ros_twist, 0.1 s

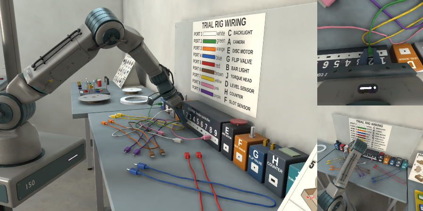R 475 495 894, 38 30 -88, -62 79 0, 15. Base. Camera 769 -618 1237, -33 91 -24, 94 34 0

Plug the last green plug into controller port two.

twist: {linear: {x: 0.000, y: 0.000, z: 0.000}, angular: {x: 0.00, y: 0.00, z: 0.00}}
gripper: {position: 0.000}
cmd_vel: {linear: {x: 0.000, y: 0.000}, angular: {z: 0.00}}
